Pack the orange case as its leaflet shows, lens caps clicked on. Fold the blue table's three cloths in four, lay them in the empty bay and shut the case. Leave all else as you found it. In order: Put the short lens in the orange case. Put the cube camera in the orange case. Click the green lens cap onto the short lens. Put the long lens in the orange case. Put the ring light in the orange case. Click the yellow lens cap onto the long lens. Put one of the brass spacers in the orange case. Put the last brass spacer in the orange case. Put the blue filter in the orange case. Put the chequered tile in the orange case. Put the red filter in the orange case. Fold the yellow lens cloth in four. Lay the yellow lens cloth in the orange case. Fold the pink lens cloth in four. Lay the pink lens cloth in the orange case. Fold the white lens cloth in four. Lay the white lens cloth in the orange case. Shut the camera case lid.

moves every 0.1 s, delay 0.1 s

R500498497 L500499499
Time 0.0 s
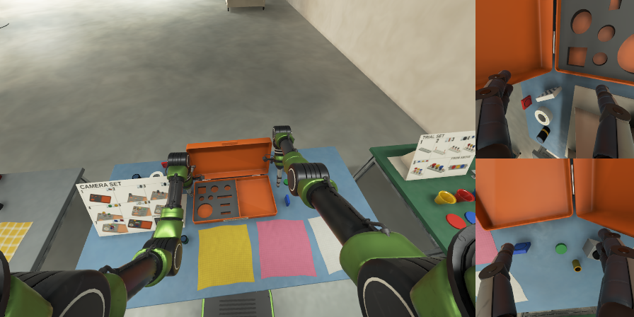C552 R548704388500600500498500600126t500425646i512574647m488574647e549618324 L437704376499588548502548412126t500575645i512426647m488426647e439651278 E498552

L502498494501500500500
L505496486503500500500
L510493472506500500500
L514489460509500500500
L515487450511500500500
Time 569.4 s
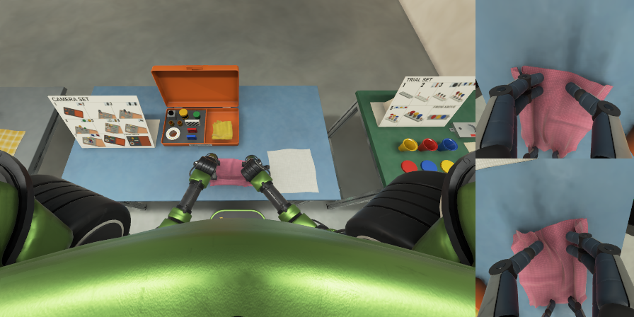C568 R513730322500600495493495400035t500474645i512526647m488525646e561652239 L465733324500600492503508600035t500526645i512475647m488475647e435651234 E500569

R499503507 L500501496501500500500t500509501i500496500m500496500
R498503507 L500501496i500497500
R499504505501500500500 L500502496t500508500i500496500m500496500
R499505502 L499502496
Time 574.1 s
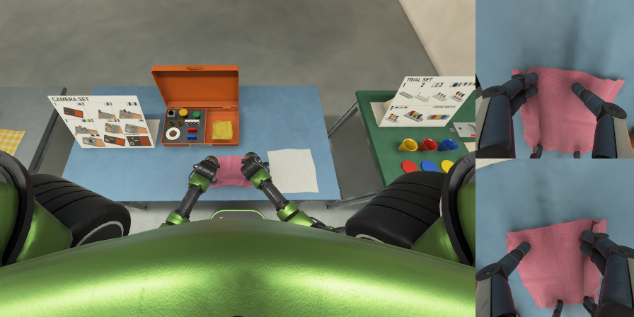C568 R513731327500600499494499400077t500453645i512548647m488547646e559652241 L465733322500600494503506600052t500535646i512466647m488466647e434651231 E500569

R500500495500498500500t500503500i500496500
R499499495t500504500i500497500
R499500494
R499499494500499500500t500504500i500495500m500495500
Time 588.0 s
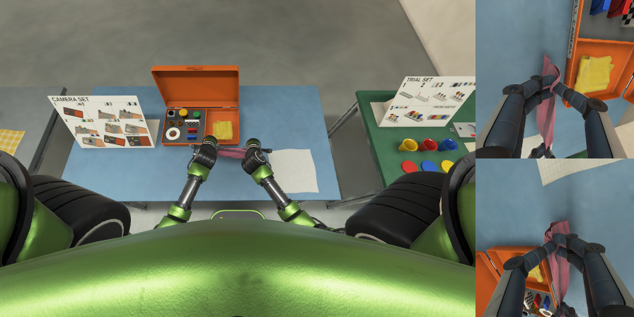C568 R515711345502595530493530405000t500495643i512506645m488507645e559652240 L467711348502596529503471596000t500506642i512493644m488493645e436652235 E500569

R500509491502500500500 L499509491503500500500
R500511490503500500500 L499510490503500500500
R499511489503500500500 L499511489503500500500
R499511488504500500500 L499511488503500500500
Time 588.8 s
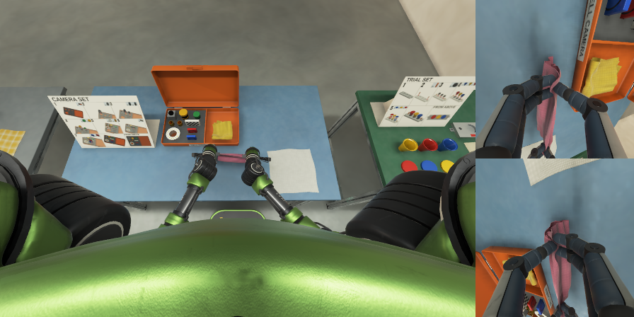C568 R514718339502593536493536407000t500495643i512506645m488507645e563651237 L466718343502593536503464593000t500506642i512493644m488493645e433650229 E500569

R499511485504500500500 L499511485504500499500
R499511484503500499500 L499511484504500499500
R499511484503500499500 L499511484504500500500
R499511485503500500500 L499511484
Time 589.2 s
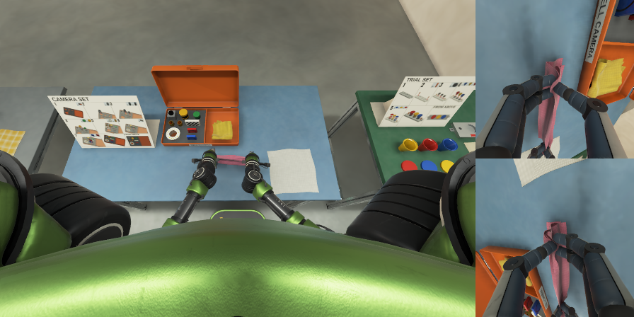C568 R514722334503592540493540409000t500495643i512506645m488507645e567651235 L466722338503592540503460592000t500506642i512493644m488493645e430649225 E500569

R500510485503500500500 L499510485503500500500
R500509486503500500500 L500509486503501500500
R499508487503500500500 L500509487503501500500
R500509488503500500500 L500509488503500500500
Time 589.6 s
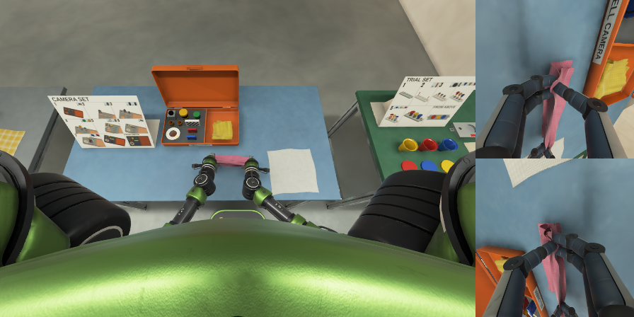C568 R514725330503590543493543410000t500495643i512506645m488507645e568650235 L466725334503590543503457590000t500506642i512493644m488493645e428648224 E500569

R499508489 L499508489
R499508490502500500500 L499507490502500499500
R499507491 L499507491502500499500
R500507491502500500500 L499506491
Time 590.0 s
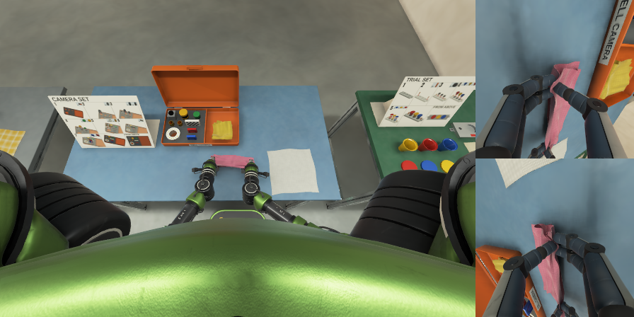C568 R513727327503589545493545411000t500495643i512506645m488507645e570650235 L465727331503589545503455589000t500506642i512493644m488493644e426647222 E500569

R500506492 L500506491502500500500
R500505492502500500500 L500505492
R500504494 L500505493
hold
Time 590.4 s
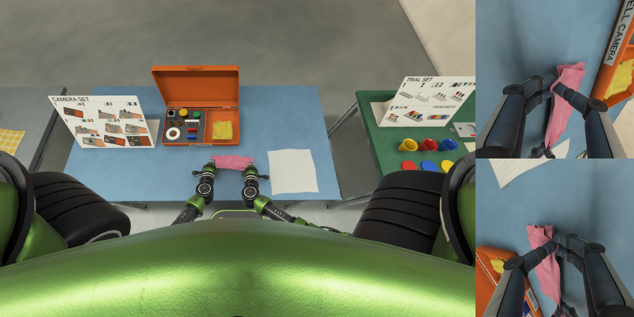C568 R513729325503588547493547412000t500495643i512506645m488507645e572650236 L465729328504588546503453588000t500506642i512493644m488493644e424647222 E500569

hold
R500500499
hold
L500499500
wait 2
R500502497499500500500 L500502497
R500503495498500500500 L499504495498500500500
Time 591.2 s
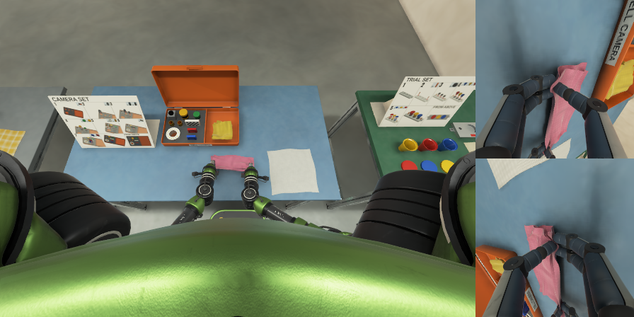C568 R513730324503588547494547412000t500495643i512506645m488507645e572650236 L465730328504588546503453588000t500506642i512493644m488493644e424647222 E500569

R500505493496500500500 L499505493497500500500
R499504492495500500500 L500504493495500500500
R499503494493500500500t500503499i500497499m500496499 L500503494493500501500t500498499i500503499m500502499
R500502495492500500500t500496501i500503500m500503500 L500502495492500501500t500506502i500496501m500496501
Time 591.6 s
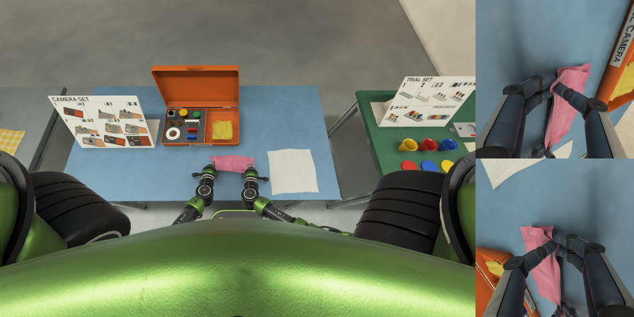C568 R513731322503590543493544410000t500495643i512507645m488507645e572650236 L465731326503590543503456590000t500506642i512493644m488493645e424646221 E500569

R500501497491500501500t500489502i500509501m500509501 L500501497491500501500t500510503i500492502m500492502
R500501497491500501500t500490502i500507501m500507501 L500500497491500501500t500511503i500491502m500491502
R500500497490500501500t500490501i500509501m500509501 L500499498490500501500t500509502i500492501m500492501
R500499497491500501500 L500499497490500501500t500505501i500495501
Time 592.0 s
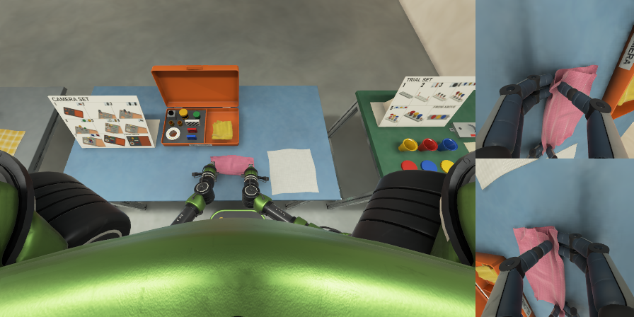C568 R513732321503593536493536407009t500486645i512513646m488513646e571650236 L465732325502593536503464593011t500514645i512487646m488487646e425647222 E500569

R500498497492500501500 L500499497492500500500
R499499497494499500500 L501499496494500500500
R499499494495500500500 L500499494495500500500
R499499491494500500500 L500499491494500500500
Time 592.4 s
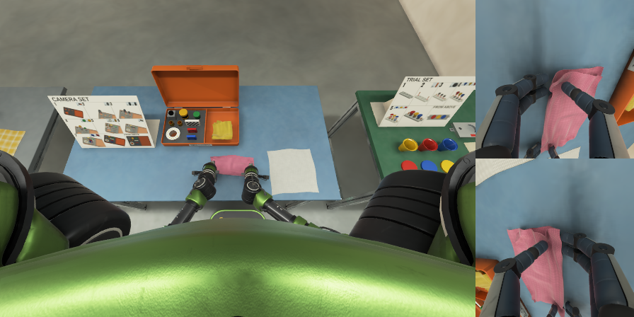C568 R513732320502596527493527404020t500481645i512518647m488518646e570650235 L465732323502596527503473596020t500519645i512482647m488482646e426647222 E500569

R499499487493500501500 L499499488493500500500
R499498485492500501500t500501500i500498500m500499500 L499499485492500501500
R499498484492500501500t500504499i500496499m500496499 L499498483492500501500
R499499483492500500500t500501500i500499500m500499500 L499498482492501501500
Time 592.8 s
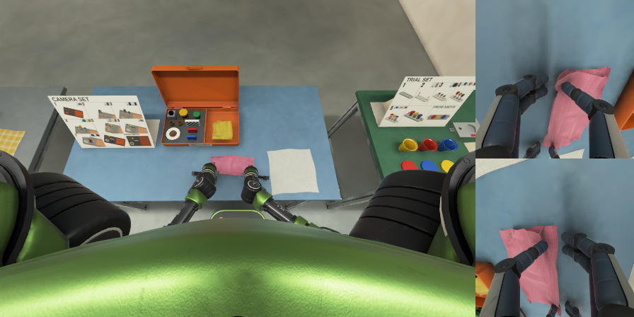C568 R513731316501598520493520402019t500481645i512517646m488518646e571650234 L465731320501598520503480598020t500519645i512482647m488482646e426647221 E500569

R499499483493500500500t500499501i500501501m500501501 L499499482493501500500
R499499484494500500500t500497501i500503501m500503501 L499499484493500500500t500501500i500499500m500499500
R500497486494500500500 L500497486495500500500
R500495488t500497500i500504500m500503500 L500494488495500500500t500503500i500497500m500497500
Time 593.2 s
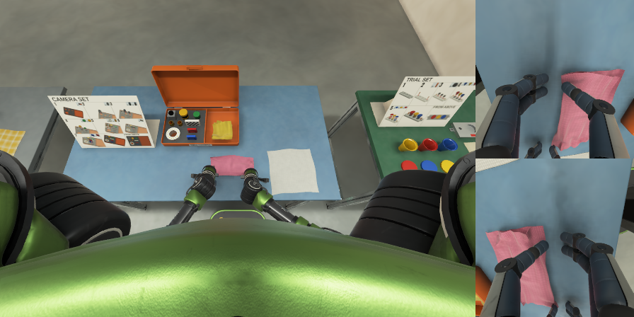C568 R512731311501599512493512401020t500481645i512518647m488518647e573649234 L464731314501599512504488599021t500520646i512482647m488481646e425646220 E500569

R500490491496500501500 L500490491
R499487494497500501500t500498500 L500488494496500500500
R500489496 L500490496
R500493498498500500500 L500493498
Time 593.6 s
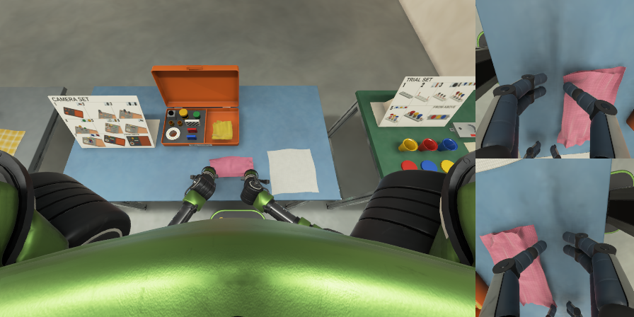C568 R512729308500600509493509401025t500478645i512521647m488520647e574649233 L464729312501600508504492600026t500522646i512480647m488479646e424645219 E500569

hold
hold
hold
hold
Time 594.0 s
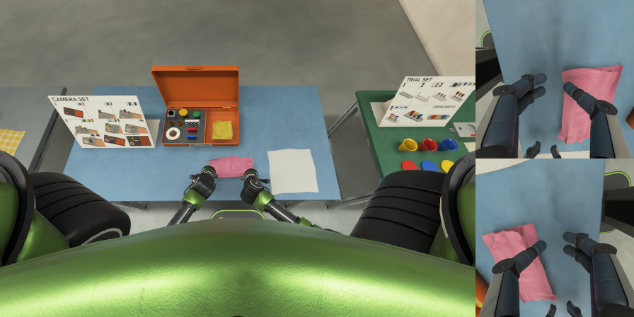C568 R512727308500600507493507400026t500478645i512521647m488521647e574649233 L464727311501600507504493600026t500522646i512479647m488479646e424645218 E500569

hold
L500500500
R500500500 L500500501
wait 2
R500500500
hold
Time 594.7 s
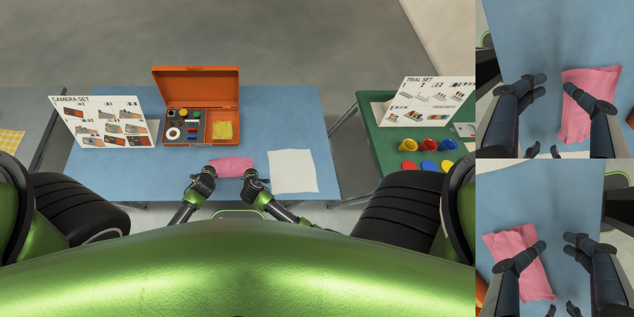C568 R512727308500600507493507400026t500478645i512521647m488521647e574649233 L464727312501600507504493600026t500522646i512479647m488479646e424645218 E500569

R500500500
hold
R501500500m500501500 L500499500500499500500t500501500i500499500m500499500
R504498500 L501497501500497500500
R507496501 L502495503500493500500t500502500i500498500m500498500
R510494501500501500500 L503494505499491500500t500501500
R512494501t500499500i500501500 L503494505499490500500t500502500i500498500m500498500
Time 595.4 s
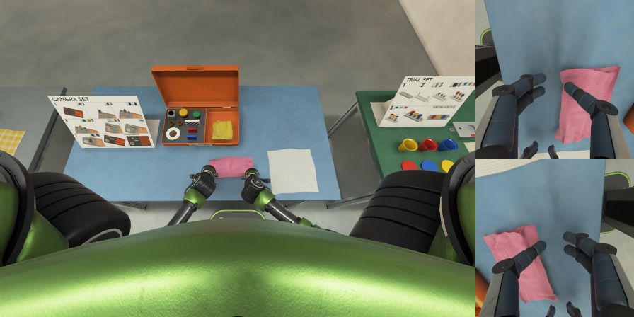C568 R514726308500600507493507400026t500478645i512521647m488521647e574648232 L465726312501600507498493600029t500524646i512478647m488477646e424646220 E500569

R512493502 L503494505499490500500
R512493503500501500500t500499500m500501500 L504494505499490500500t500502500i500498500m500498500
R512493503 L504494506498489500500
R513494503t500499500 L505495506498489500500t500502500i500498500m500498500
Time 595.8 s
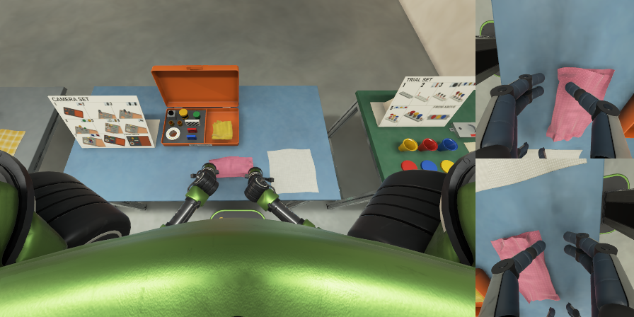C568 R517724309500600507492507401028t500477645i512522647m488522647e574648229 L466724314500600505487495599033t500526646i512476647m488475647e424647223 E500569

R513494504500501500500 L505495505498489500500
R513494504i500501500m500501500 L505495505498489500500t500502500i500497500m500498500
R513494505500501500500 L505495505498488500500
R513494505499501500500t500499500 L505495506498488500500t500502500i500497500m500498500
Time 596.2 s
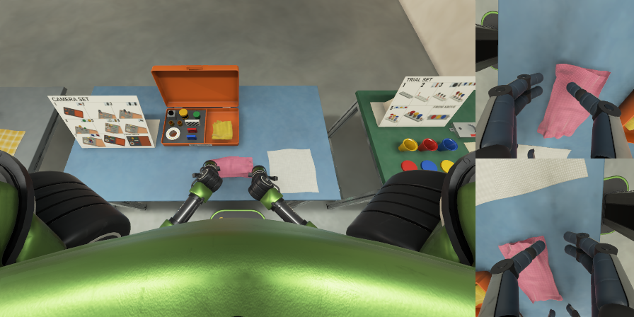C568 R522723310500600506491506401029t500476646i512523647m488523647e574647226 L467723316500600503475497597038t500528646i512473647m488473647e426648226 E500569

R513495506 L506496506498488500500m500498500
R514495506500502500500i500501500m500501500 L506496506498487500500t500503500i500498500m500497500
R514496507500502500500 L507496506499487499500t500502500m500498500
R515496507t500499500 L507496507499486499500t500503500i500498500m500497500
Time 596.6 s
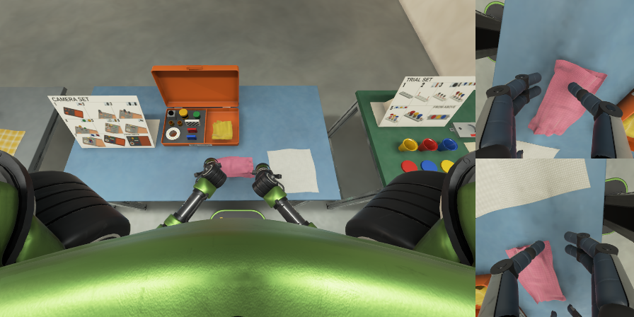C568 R526721313500600506489506401031t500475646i512523647m488524647e572647223 L469722318500600501462499593043t500530646i512471647m488471647e428650231 E500569

R514497508500502500500 L507497507499485500500m500498500
R515497509t500499500i500501500m500501500 L507498507499484500500t500502500i500497500m500497500
R515498510500502500500 L508499506498484500500m500498500
R516498512500502500500t500499500i500502500m500501500 L508499507499483500500t500503500i500497500m500497500
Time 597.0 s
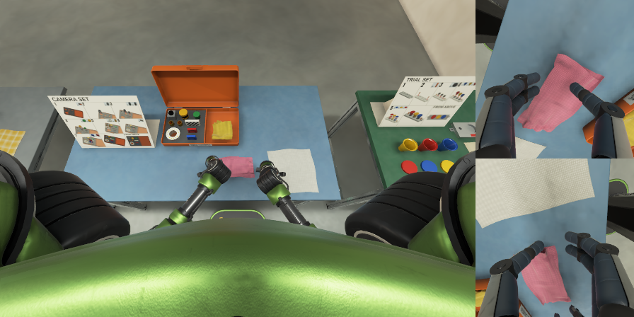C568 R530720315500600506488506401033t500474646i512524647m488524647e570647222 L471721320500600500449500586047t500532646i512469647m488468647e430651234 E500569

R517498514500502500500 L509499507499482500500t500502500m500498500
R518498516500503500500t500499500m500501500 L510500507499481500500t500503500i500497500m500497500
R518498517t500499500 L511500508499480500500m500498500
R518498518500503500500t500499500i500501500m500502500 L512501508499480500500t500503500i500497500m500497500
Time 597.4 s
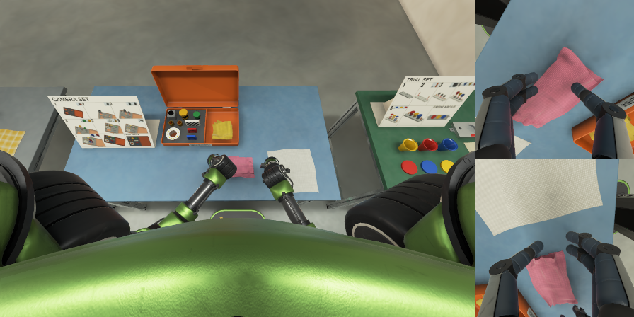C568 R535720319500600505485505401035t500473646i512526647m488525647e565647221 L474721322501600499434501575052t500535646i512466647m488466647e433652240 E500569

R518498519t500499500 L513501508500479500500m500498500
R517499519500503500500t500499500 L514502508500479500500t500503500i500497500m500497500
R516499519t500499500 L515503508500479500500t500502500m500498500
R514499518501503500500t500499500i500502500m500501500 L515503508500479500500t500502500i500497500m500497500
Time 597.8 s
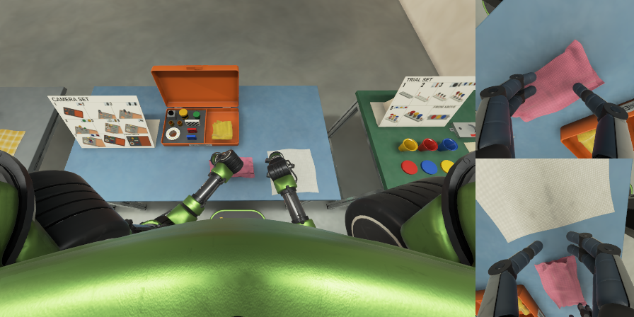C568 R540720325500600505482505402037t500472646i512526647m488527647e560648223 L478722324501600499419501558058t500538646i512463647m488463647e438653247 E500569

R512499516t500499500 L514504507500479500500t500502500m500498500
R510498515501503500500t500499500 L513504507500480500500t500503500i500497500m500497500
R508499513 L513504506500480500500t500502500m500498500
R506499511500502499500 L512504506500481500500t500503500i500498500m500497500
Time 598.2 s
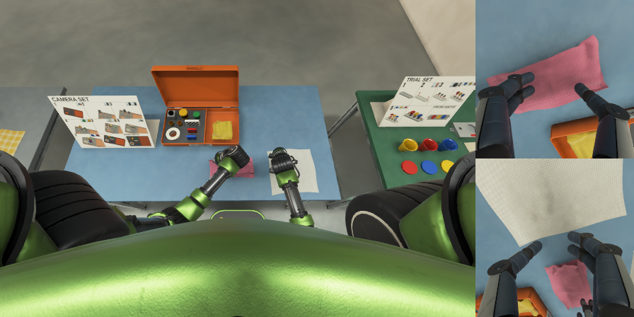C568 R545719331500600506479505402039t500471646i512528647m488528647e556650227 L483723327501600500407501536064t500541646i512460647m488460647e445653255 E500569

R504499510 L511504504500483500500t500502500m500498500
R503499509500501500500t500499500m500501500 L509504504500484500500i500498500
R503499508500501500500 L507504503500486500500t500501500m500499500
R503499508 L505505502500487500500
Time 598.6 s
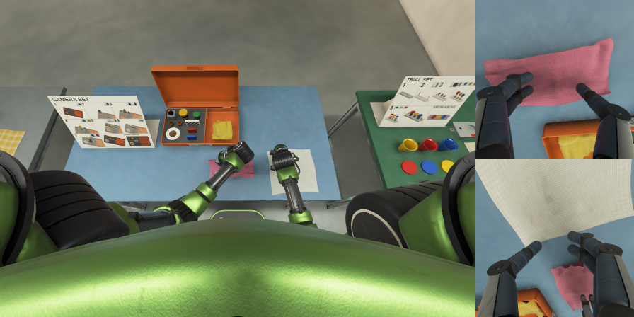C568 R546719334500600505478505403040t500471646i512528647m488528647e555651230 L486725329501600500402501519067t500543646i512459647m488459647e449652260 E500569

R503499507500501500500 L504505502500488500500
R503500507 L504506502500489500500
R502500506500501500500 L503507501500491500500
R502500506 L503508501500492500500
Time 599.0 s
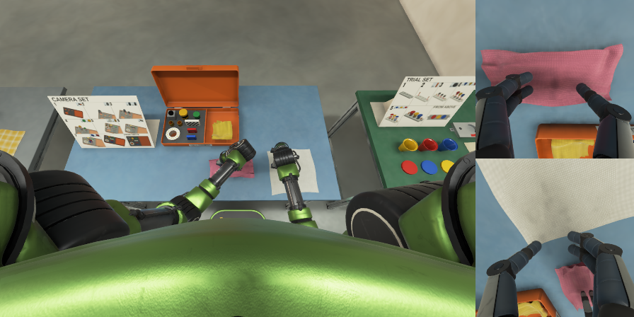C568 R547719336500600505477505403041t500470646i512528647m488528647e555651232 L487726330501600500400501508068t500543646i512458647m488458647e451652262 E500569

R502499506 L502508501500494500500
R502499506t500499500i500501500m500501500 L502508501500495499500
R501500505 L502508501500496499500
R501500504 L501507500
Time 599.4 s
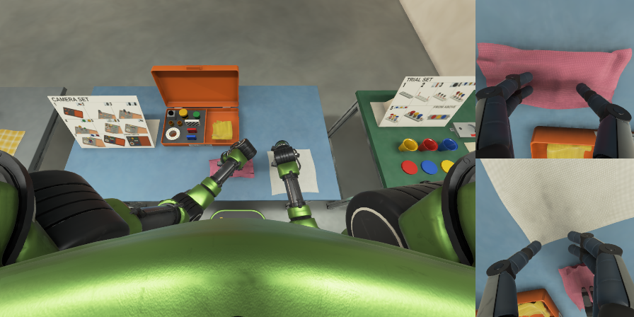C568 R548719339500600505477505403042t500470646i512529647m488529647e554652234 L488729330501600500400501500068t500543646i512458647m488458647e453651265 E500569

R501500504i500501499 L500507499500498500500
R501500504500501500500 L500506499500498500500
L500506499
R500499502 L500505499
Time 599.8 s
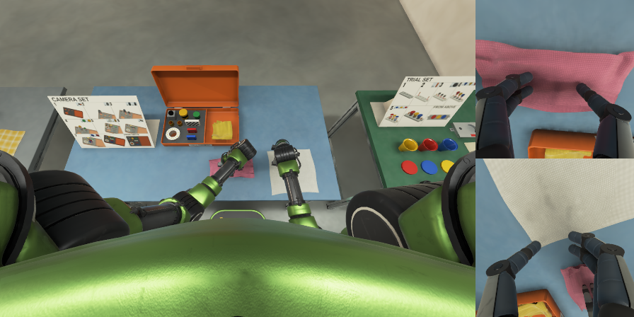C568 R548720340500600505476505403043t500469646i512529646m488529647e554652235 L488732330501600500400501498068t500543646i512458647m488458647e454651266 E500569

R500499502 L500504499
R500500502 L499504499
L499504499
R500500501 L499504499
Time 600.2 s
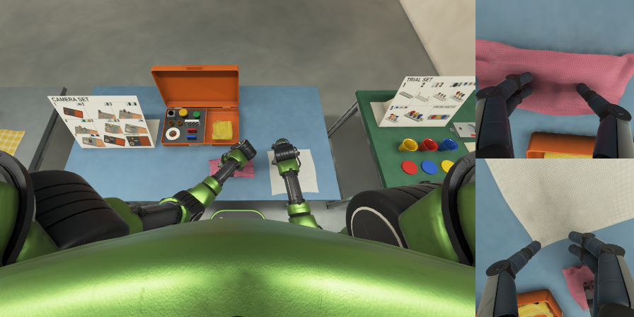C568 R548720341500600505476505403043t500469646i512530646m488529647e554652236 L488733330501600500400501498068t500543646i512458647m488458647e454651266 E500569

hold
L500502499
hold
hold
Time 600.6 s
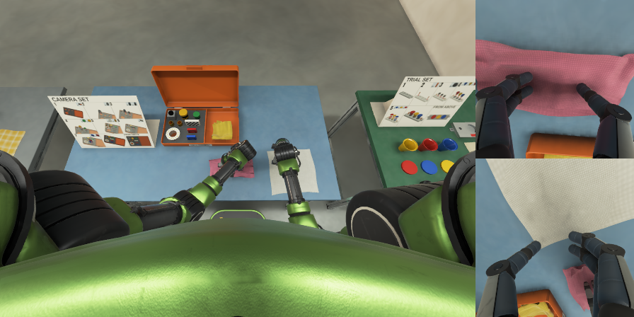C568 R548720342500600505476505403043t500469646i512530646m488529647e554652237 L488734330501600500400501498068t500543645i512458647m488458647e454651266 E500569

hold
hold
Li500500499
R499499498
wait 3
Lt500499500i500501501m500501500
Lt500495500i500504501m500504500
Lt500490499i500507500m500507500
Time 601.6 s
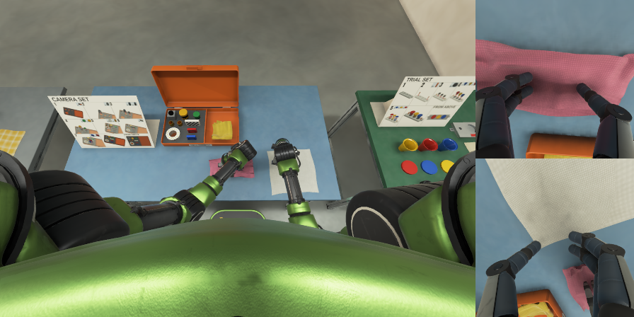C568 R548720341500600505476505403043t500469646i512530646m488529647e554652237 L488734330501600500400501498067t500543645i512459646m488459647e454651267 E500569

Lt500485498i500511499m500511499
L499502499t500487498i500511499m500510499
Lt500492499m500508499
Lt500497501i500505500m500505500
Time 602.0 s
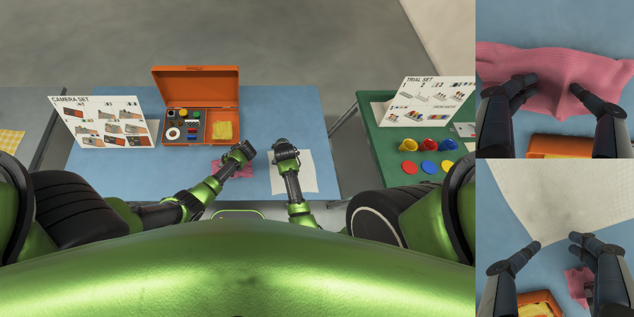C568 R548720341500600505476505403043t500469646i512530646m488529647e554652236 L488734330501600500400501498045t500530644i512468646m488468646e454651266 E500569

hold
Lt500501501
Lt500505501i500497501m500496501
Lt500510501i500492501m500492501
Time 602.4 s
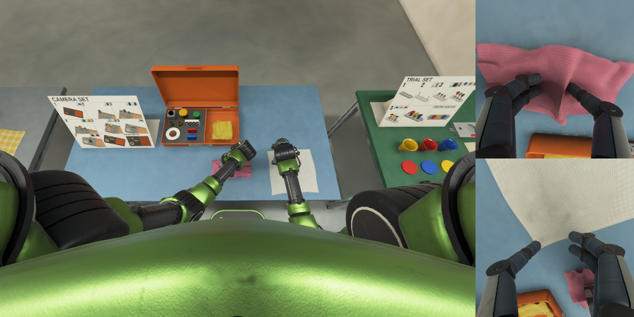C568 R548720341500600505476505403043t500469646i512530646m488529647e554652236 L488734330501600500400501498038t500527644i512472646m488473646e454651267 E500569

Lt500511502i500491501m500491501
Lt500510501i500492500m500492500
Lt500508501i500494500m500494500
Lt500507501m500497500
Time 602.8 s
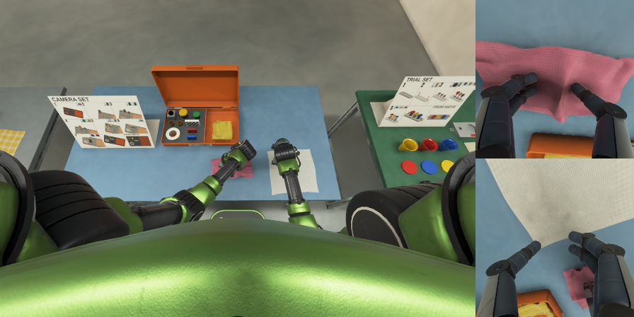C568 R548720341500600505476505403043t500469646i512530646m488529647e554652237 L488734331501600500400501498054t500535645i512465647m488465647e454651267 E500569

Li500499500m500499500
Lt500498500i500502500m500502500
Lt500491499i500506500m500506500
Lt500486498i500510499m500510499
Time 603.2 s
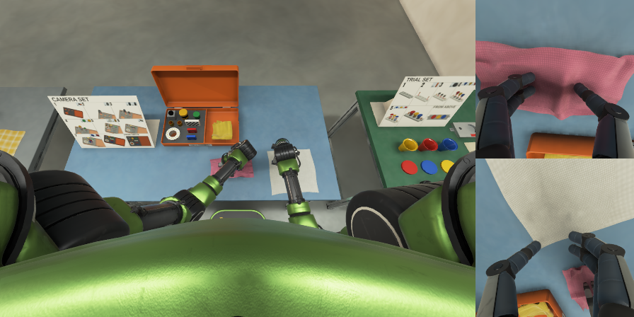C568 R548720341500600505476505403043t500469646i512530646m488529647e554652237 L488734331501600500400501498059t500538645i512463647m488463647e454651267 E500569

Lt500486497i500511498m500510498
Lt500489498i500510499m500509499
Lt500495500i500506500
Lt500499501
